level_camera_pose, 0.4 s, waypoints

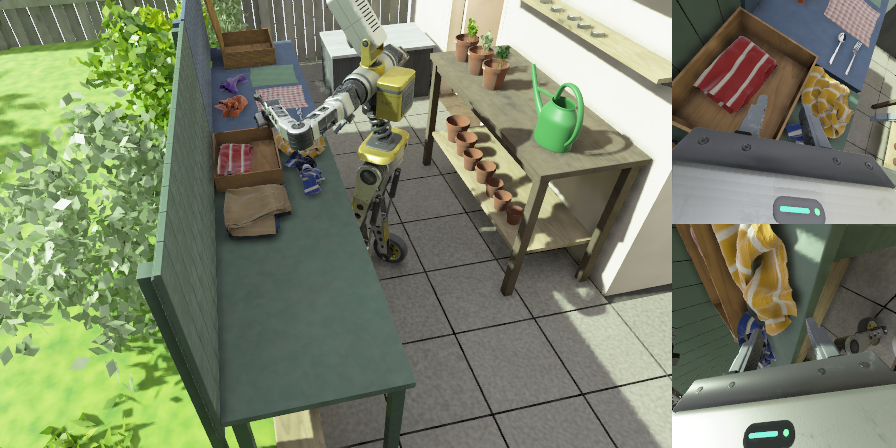R -51 1237 2120, -65 62 -45, 47 78 40, 60. L -338 1055 1857, -30 71 64, 88 -7 48, 45. Base. Camera 2112, -2 66 75, 100 3 0
R487809780435562455547578540060 L416764714470571564588493548045 B500500500

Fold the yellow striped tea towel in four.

R488812779435562456551579534060 L418764715473571565590494544045
